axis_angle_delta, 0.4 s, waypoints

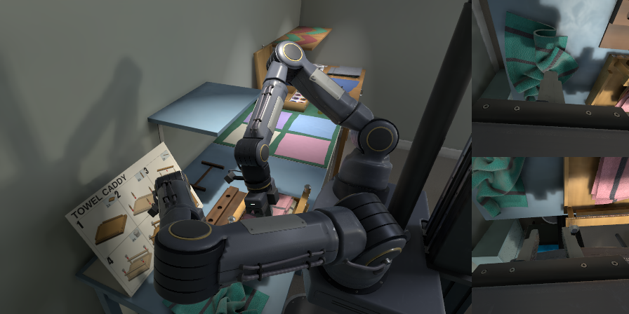R 283 88 197, -26 5 -97, -1 -100 -5, 37. L 443 214 135, -20 0 -98, -1 -100 1, 0. Base. Camera 125 654 794, 34 -77 -54, -91 -41 0

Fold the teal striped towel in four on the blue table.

right position: -1.3 8.1 -5.6; rotation: -0.93 0.30 0.23 3.0
left position: 1.7 -2.1 -4.4; rotation: 0.21 0.98 0.01 1.5
base: 0.0 0.0 0.0
